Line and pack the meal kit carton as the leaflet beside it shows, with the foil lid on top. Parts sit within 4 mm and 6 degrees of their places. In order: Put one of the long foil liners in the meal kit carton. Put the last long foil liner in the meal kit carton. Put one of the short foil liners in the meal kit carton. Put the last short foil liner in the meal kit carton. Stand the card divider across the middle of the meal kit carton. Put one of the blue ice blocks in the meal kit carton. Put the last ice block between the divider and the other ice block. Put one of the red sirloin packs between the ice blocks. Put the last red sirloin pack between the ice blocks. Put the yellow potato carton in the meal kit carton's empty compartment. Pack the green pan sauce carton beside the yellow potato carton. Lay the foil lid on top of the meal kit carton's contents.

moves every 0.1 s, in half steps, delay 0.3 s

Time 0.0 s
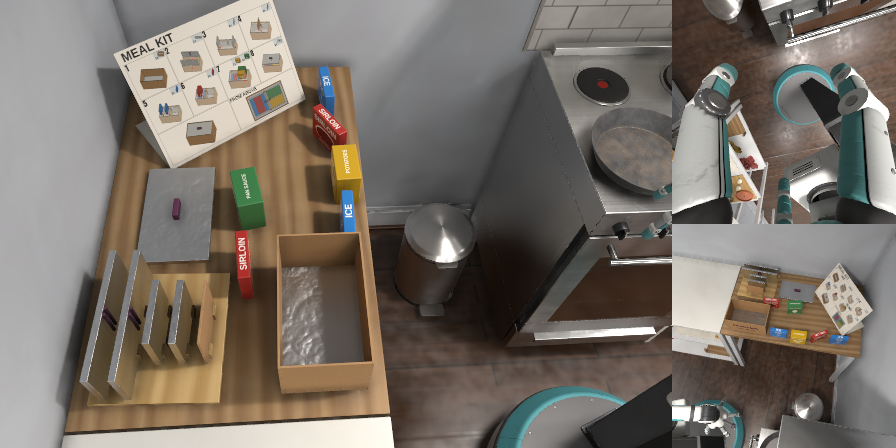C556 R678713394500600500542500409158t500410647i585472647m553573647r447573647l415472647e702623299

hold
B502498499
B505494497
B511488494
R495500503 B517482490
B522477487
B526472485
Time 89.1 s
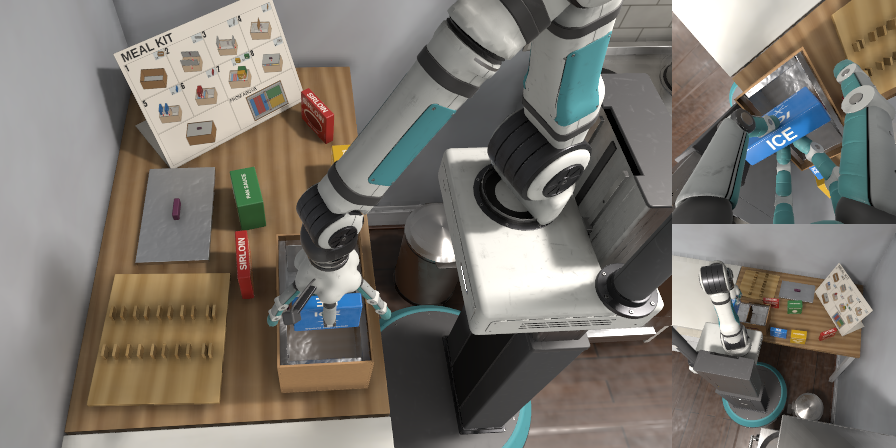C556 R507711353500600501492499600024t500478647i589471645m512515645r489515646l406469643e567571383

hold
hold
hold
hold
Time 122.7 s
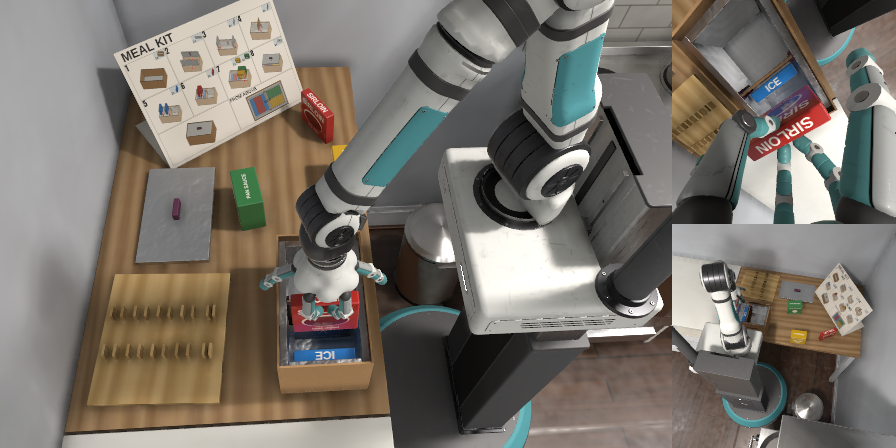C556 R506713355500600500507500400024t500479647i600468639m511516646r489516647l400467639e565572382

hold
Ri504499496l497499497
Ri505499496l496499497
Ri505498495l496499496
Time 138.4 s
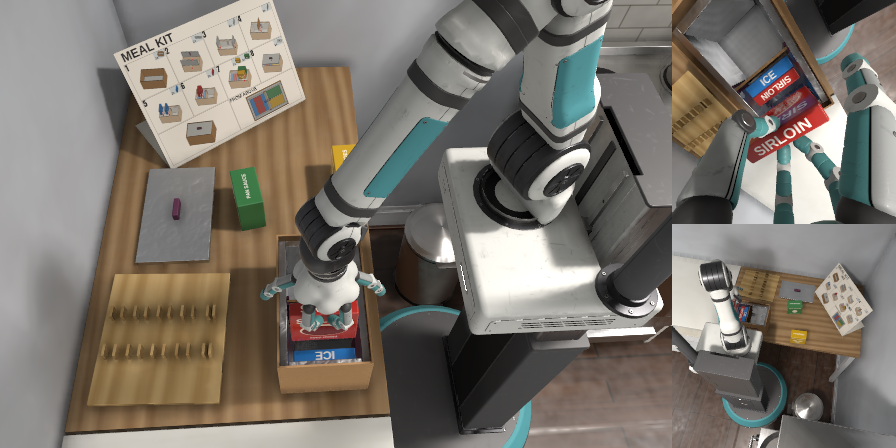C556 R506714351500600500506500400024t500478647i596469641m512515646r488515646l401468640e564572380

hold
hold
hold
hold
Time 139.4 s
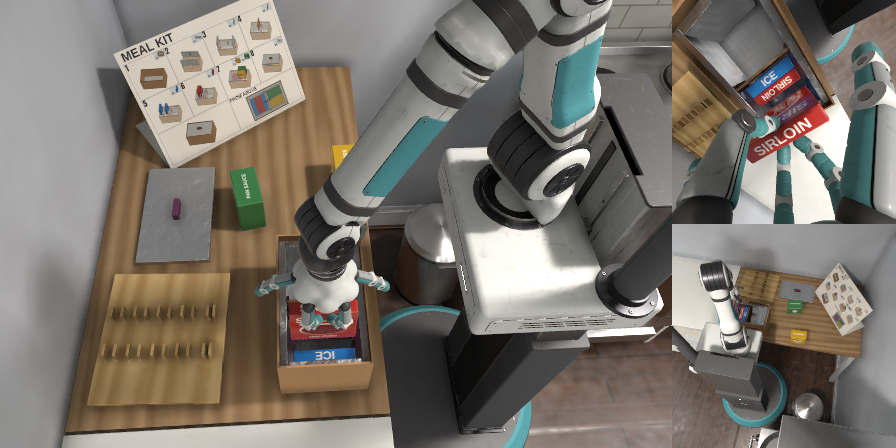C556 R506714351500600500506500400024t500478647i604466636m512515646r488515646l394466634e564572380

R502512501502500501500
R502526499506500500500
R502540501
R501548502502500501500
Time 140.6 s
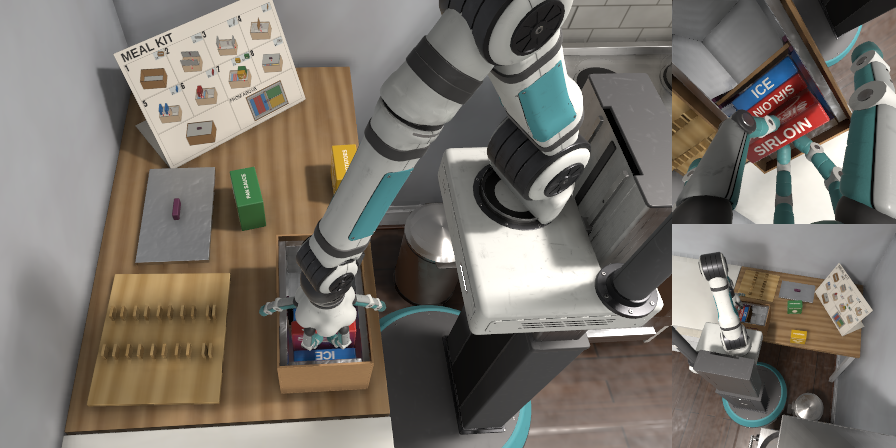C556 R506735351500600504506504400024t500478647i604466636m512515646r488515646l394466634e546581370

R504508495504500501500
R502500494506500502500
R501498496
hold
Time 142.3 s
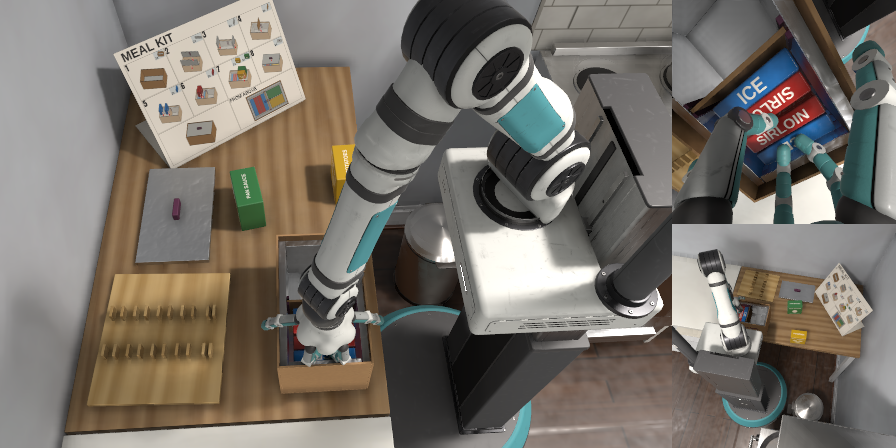C556 R506745349499600508506508401030t500474647i604466636m513517645r487517646l394466634e538587363

R502500507m501503501r499502501l501500500
R502500507
hold
R503488503
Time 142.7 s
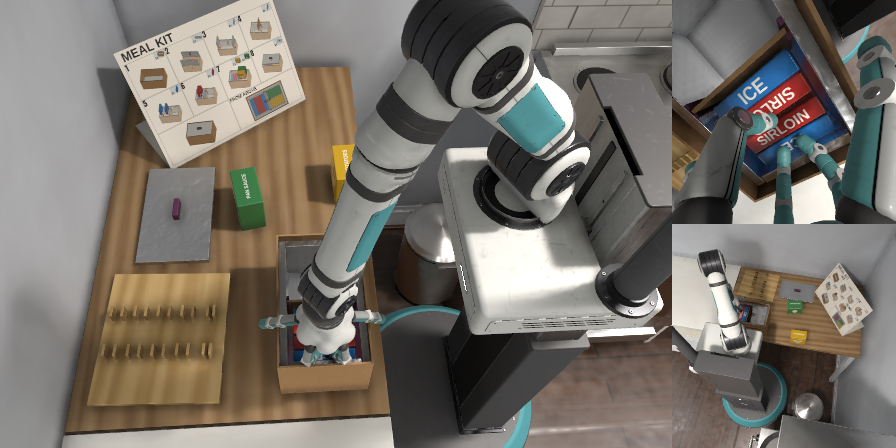C556 R506745350499600508506508400033t500474647i607465633m515519646r485519646l390465632e538587364

R503474503
R503454503492500500500i502499499m501500500l498499499
R501442504484500499500i503499498m500499500l497499498
R501458504488500498500i504499497
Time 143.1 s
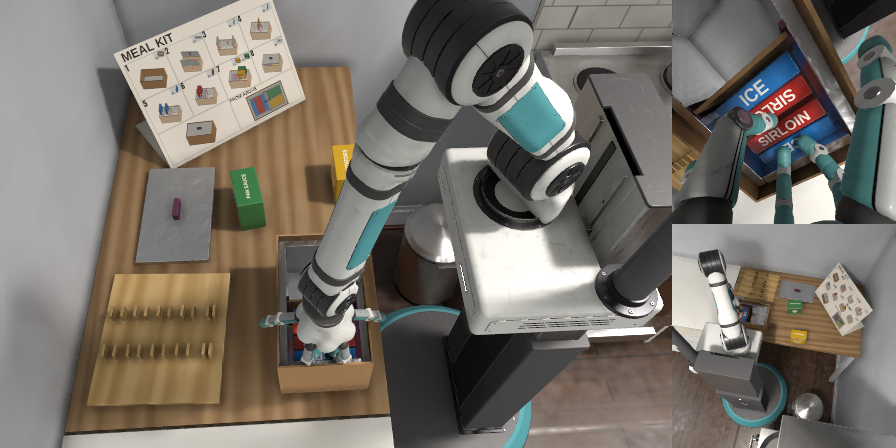C556 R506745350499600508506508401035t500474647i608465633m515520646r485520647l391465632e539587364

R501484502m499500500l499500499
hold
Rl499500498
Ri501500499l497499497
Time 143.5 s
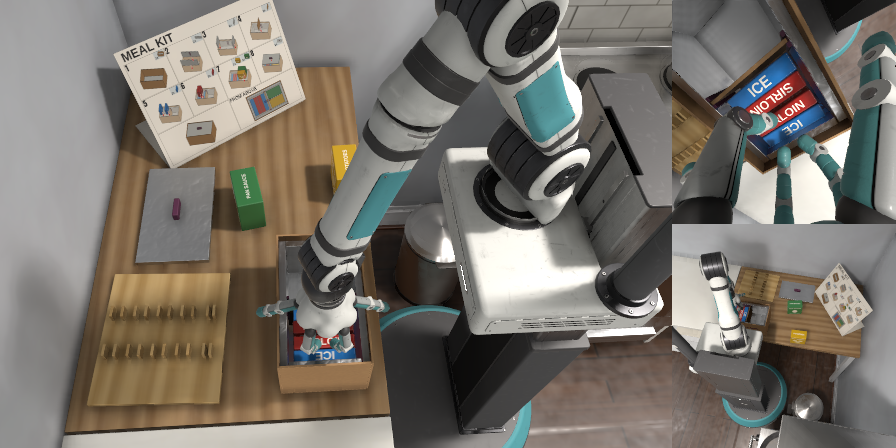C556 R506735350500600501506501400035t500474647i610464631m515520647r485521647l388464630e547580371

hold
Rl498499498
Rl497499497
R503498518500506500500t500498500m502502500r499502500
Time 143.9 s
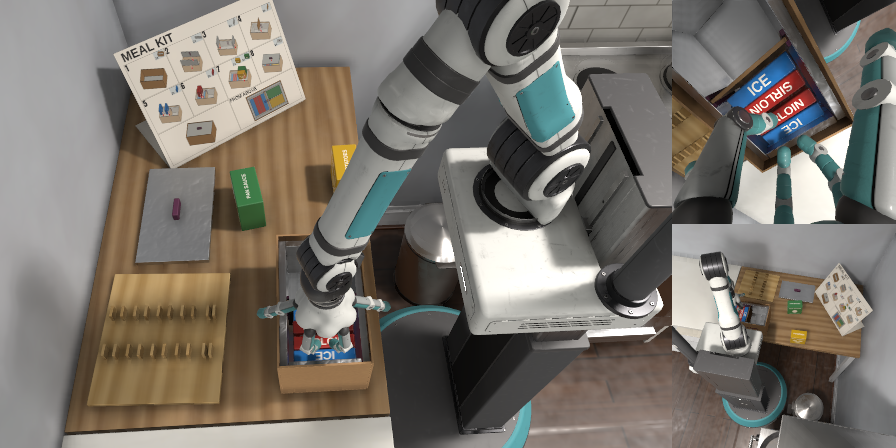C556 R506734350500600500506500400035t500474647i612464630m515521647r485521647l390464632e547580371

R503496551500518500500t500494500m504505500r497505500
R503496587499532502500t500491500m506508500r495507500
R505496614499542502500t500490500m507509500r493509500
R508496626500546500500t500489500m507509500r493510500
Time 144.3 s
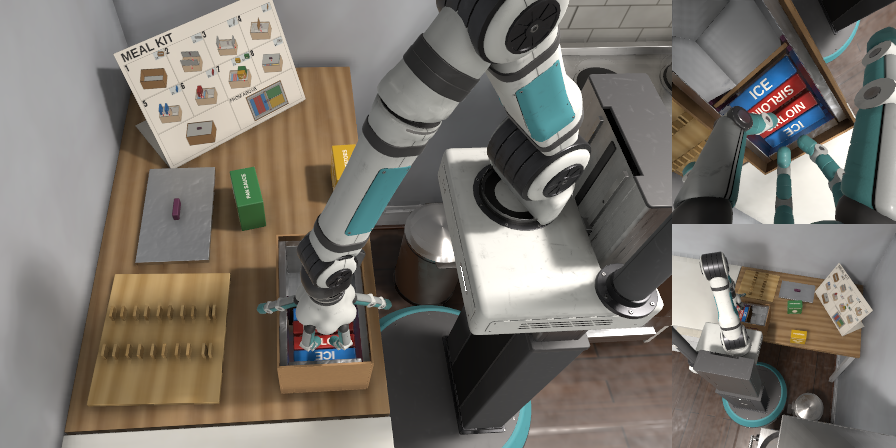C556 R506734353500600500503500400037t500473647i613464629m515521647r484522647l388464630e547580372

R507496628500548500500t500489500m507509500r493510500
R507494628500548500500t500489500m507510500r493510500
R511494629502548499500t500490500m507509500r493509500
R513496629502548499500
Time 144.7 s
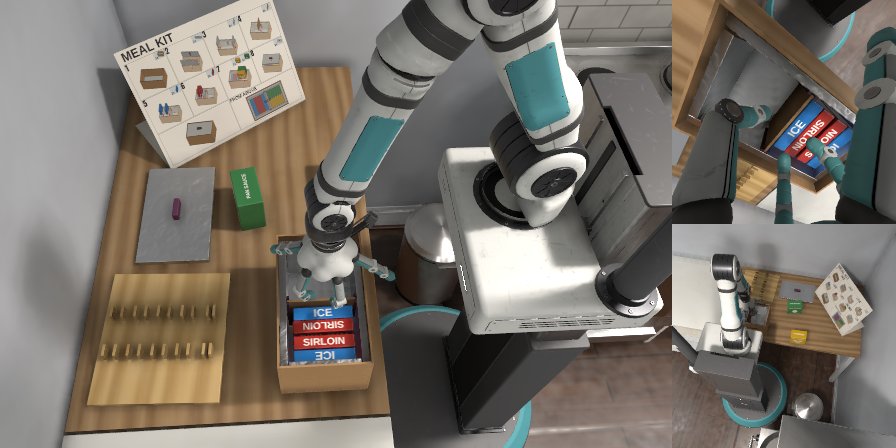C556 R507733378500600499471499404062t500460647i613464629m523531647r477532647l388464630e547578383

R515496628502548501500
R515496628502548501500m501502500
R515496628502548499500m500501500
R518496627502548499500
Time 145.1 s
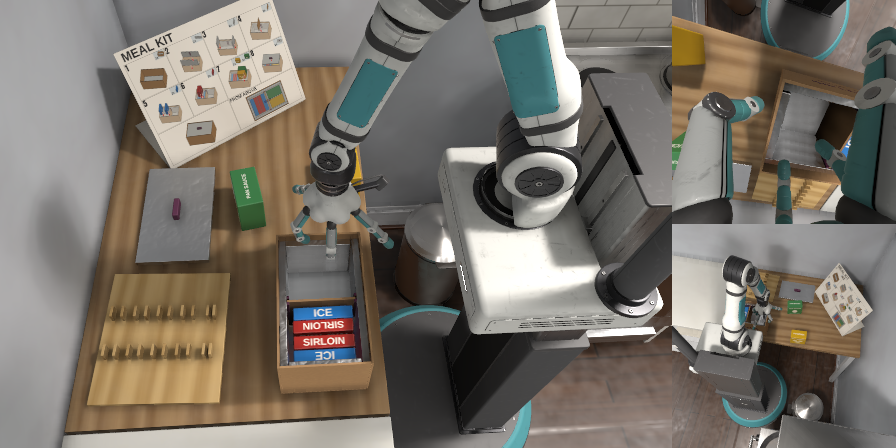C556 R509733406500600499438499422086t500449647i613464629m530541647r470541647l388464630e549577397

R520496627502548499500
R520496627502548499500
R520500625502548499500
R518514612502544499500
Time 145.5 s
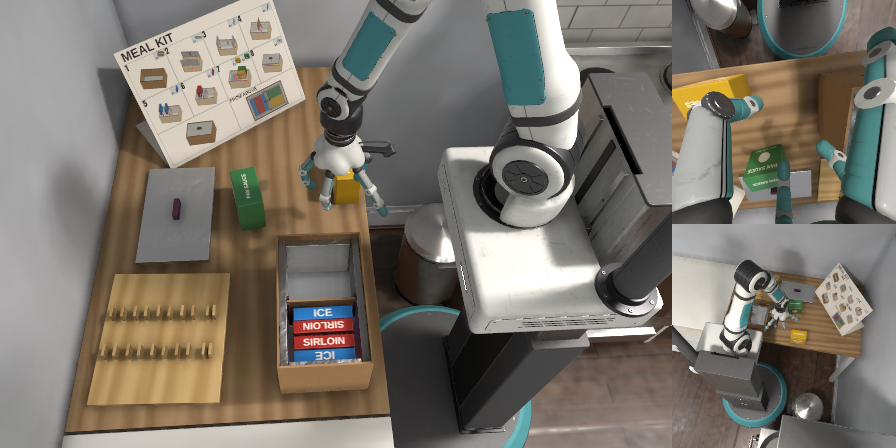C556 R512732434500600499414499449087t500449647i613464629m530542647r469542647l388464630e551578410

R514538586502534499500
R508552555502520501500
R505550525502510501500
R503534505
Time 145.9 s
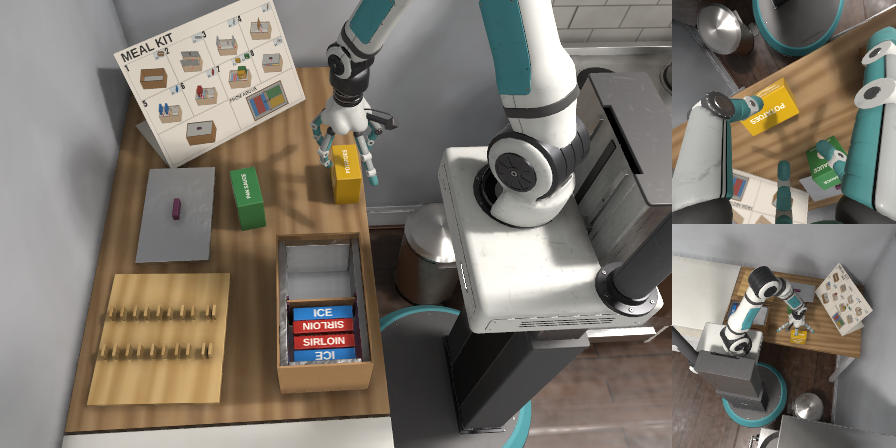C556 R516733457500600499402500478087t500449647i613464629m530542647r469542647l388464630e552582423

R500514500
hold
hold
hold
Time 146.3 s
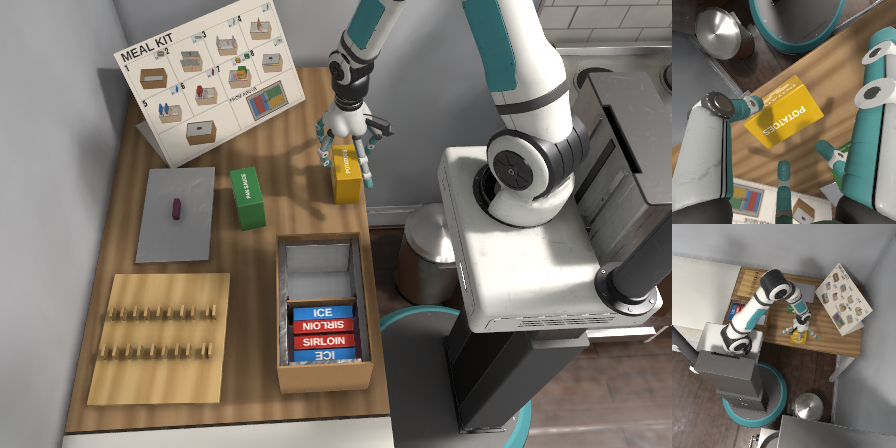C556 R517744465500600499401500489087t500449647i613464629m530542647r469542647l388464630e547589432

hold
hold
hold
R501498496
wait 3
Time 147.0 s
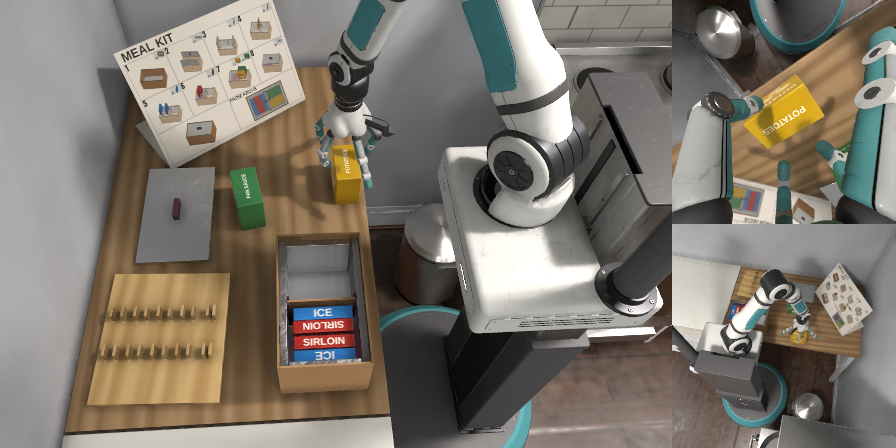C556 R517744465500600500401500488087t500449647i613464629m530542647r469542647l388464630e547589433

R503512497t500504500m498497500r502497500l499500499
R503526497t500506500m497496500r503496500
R502532499m497496500r503496500
R502532499t500506500m497496500r503496500
R502524499t500506500m497496500r503496500l498499498
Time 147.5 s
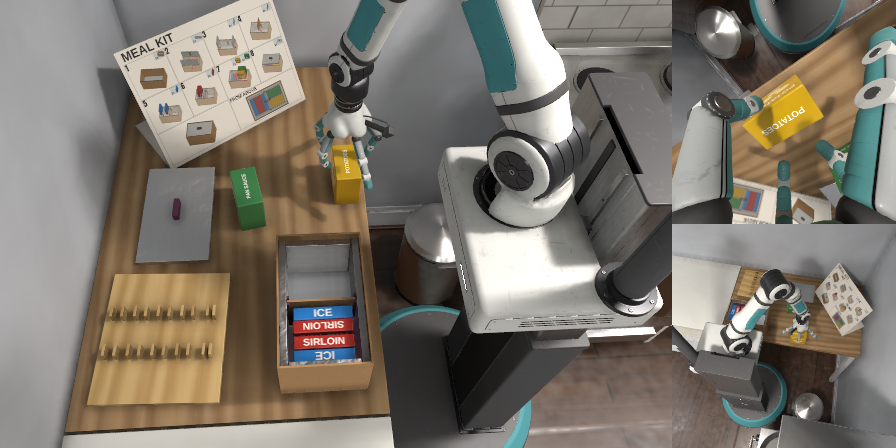C556 R517744464500600500401500488087t500449647i613464629m530542647r469542647l388464630e546590433

R501514498t500506500m497496500r503496500
R501506498t500506500m497496500r503496500
Rt500502500m497496500r503496500
Rt500501499m497496500r503496500
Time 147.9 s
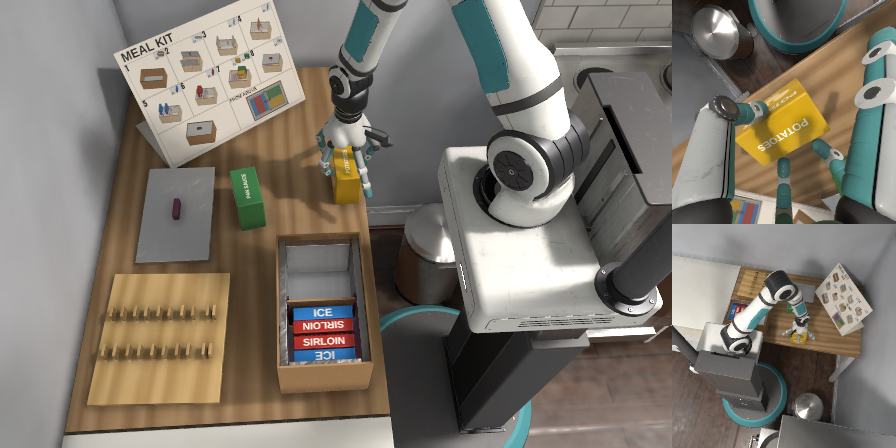C556 R517752464500600499401500488073t500457647i613464629m527537647r473537647l389464631e543594437

Rm497495500r503496500
Rt500505498m499498499r501498499
Rt500511497i496501503m497495498r503495498l502500501
Rt500516495i494502505m495492497r505492497l505502504
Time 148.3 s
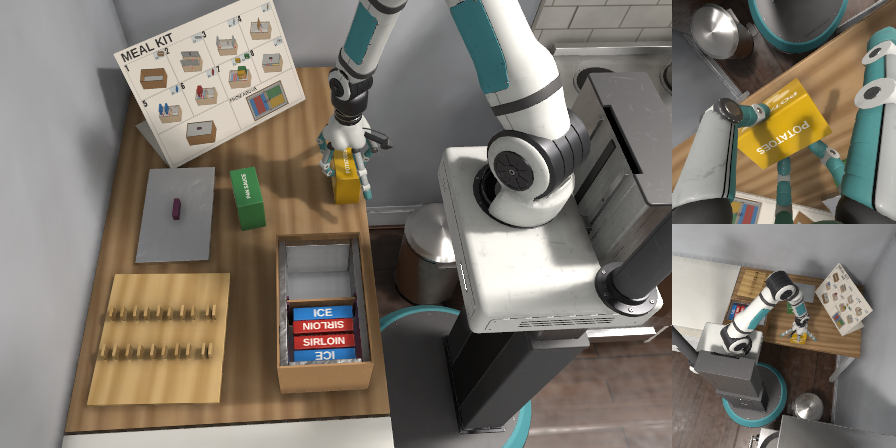C556 R517753464500600500401500488064t500459647i613464629m523532647r477532647l388464630e542595437

Rt500516494i494502505m494490496r506490496l507502506
Rt500515495i494502505l506502505
Ri494502505l504501503
Ri494502504
Ri494502504l502501501
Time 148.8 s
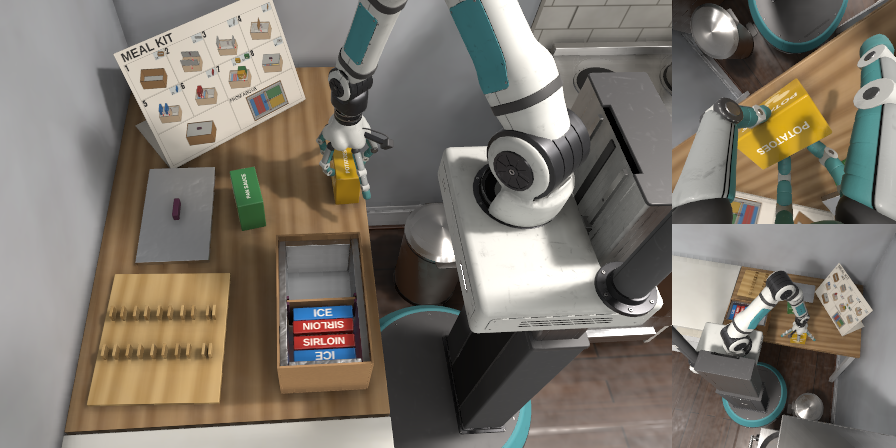C556 R517753464500600500401500488061t500462646i609465632m522532647r478532647l393465635e542595437

Ri493502504
Ri493502504r505490497
Ri493502504m496490497
R502492501
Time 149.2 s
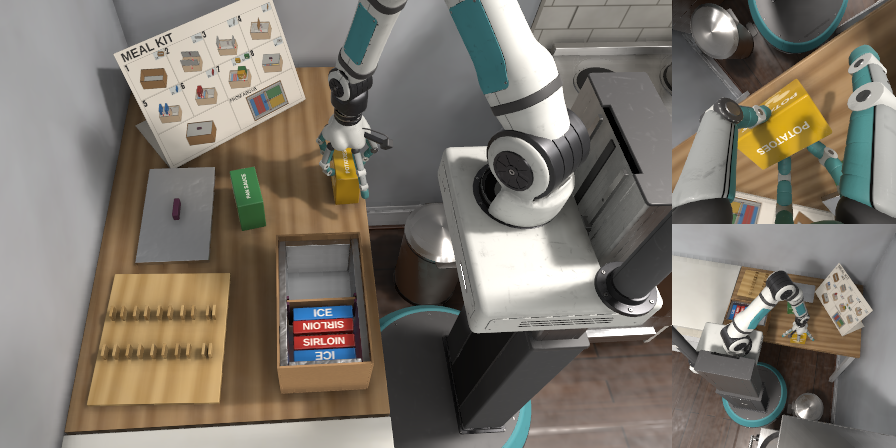C556 R517753464500600500401500488060t500462646i601467638m522531646r478531646l401468641e542595437

R502468501i495502503r504489497
R502440499
R500416492
R499400481
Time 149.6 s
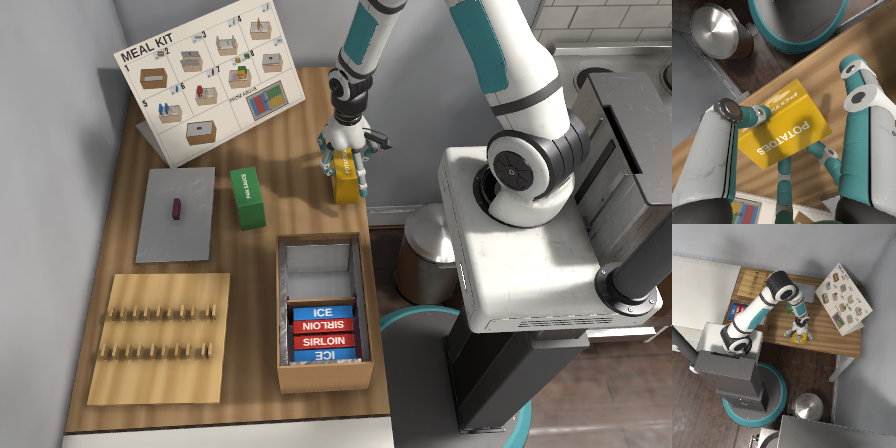C556 R517752464500600500401500488060t500462646i593470643m522531646r478531646l405469643e543595437

R496396465500502500500
R493404446
R490422424
R484438407i499500500m496489496r504489496
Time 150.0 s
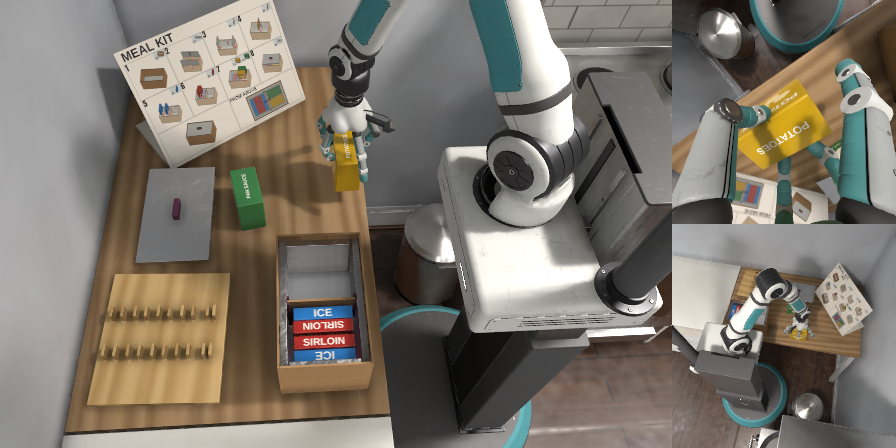C556 R517736462500600500401500488060t500462646i590471645m522531646r478531646l405469643e551584427

R481452396500502500500
R481460390
R482466388498502499500
R482468388
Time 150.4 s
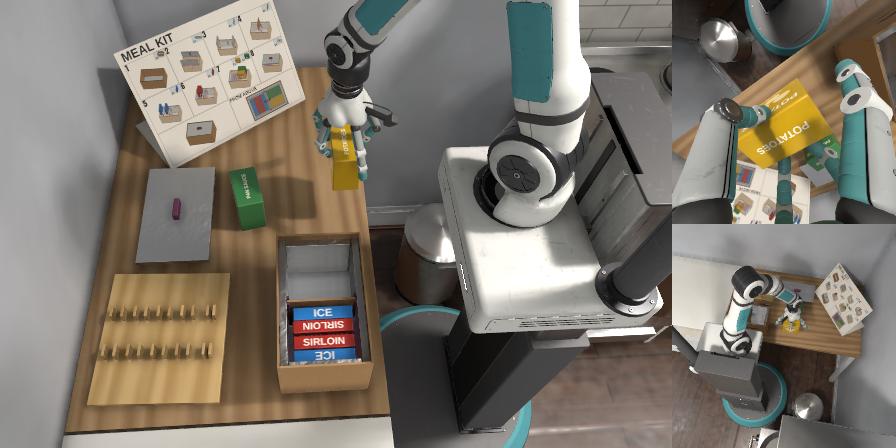C556 R514718447500600500401500489060t500462646i590471645m522531646r478531646l405469643e562574409

R482466388498502499500m497489497
R480466387
R480470387498502501500
R481478392
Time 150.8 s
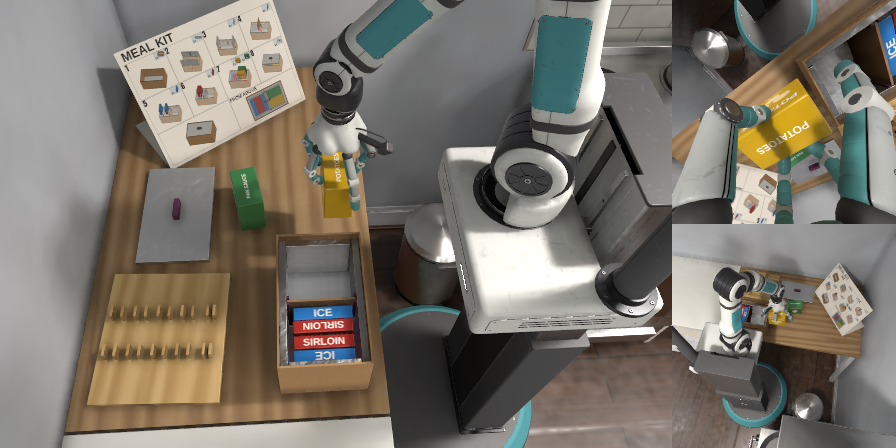C556 R510711425500600501400500491060t500462647i589471645m522531646r478531646l405469643e571570397

R485506412496502501500
R488534438
R491542466
R497536489r503489496
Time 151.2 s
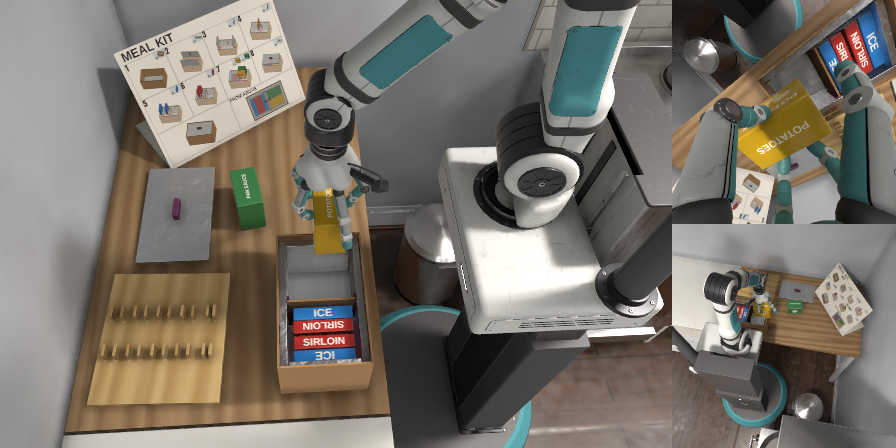C556 R506705400500600501400500492060t500462647i589471645m522531646r478531646l405469643e577569392

R500520500
R501504502500500500500
hold
hold
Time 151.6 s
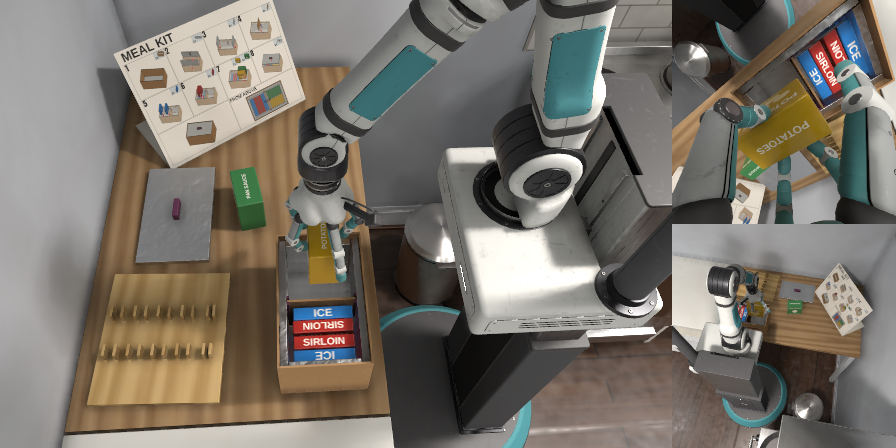C556 R504712387500600500400500493060t500462647i589471645m522531646r478531646l405469643e568570390

hold
hold
R501498504m498489497r502488497
hold
hold
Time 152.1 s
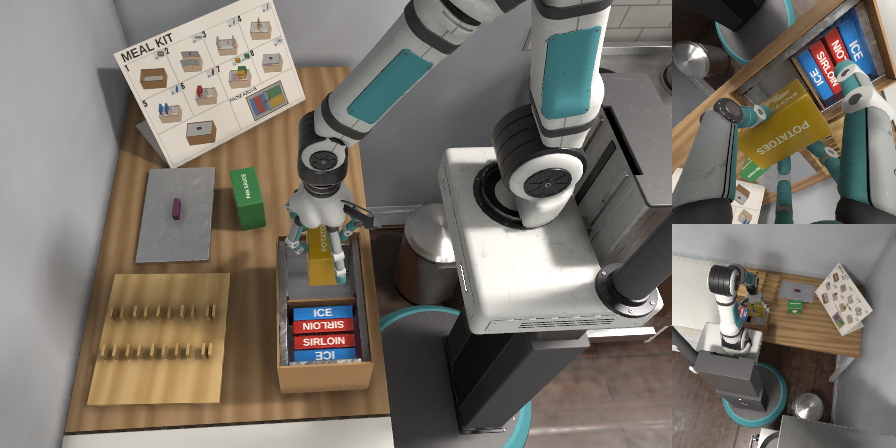C556 R504713387500600500400500493060t500462647i589471645m522531646r478531646l405469643e567571390

hold
R503496503i508497496l497499498
hold
Ri508498496
Ri507498496
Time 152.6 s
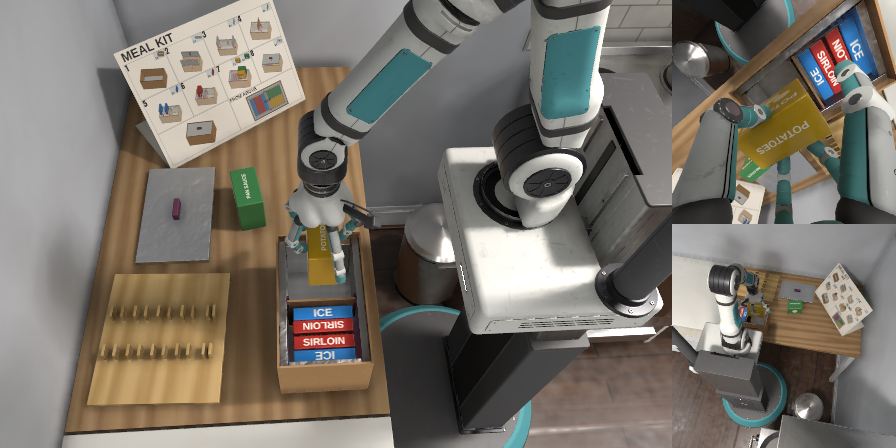C556 R504713388500600500400500493060t500462647i589471645m522531646r478530646l405469643e567571390

Ri506498496
hold
Ri504499497
Ri504499497
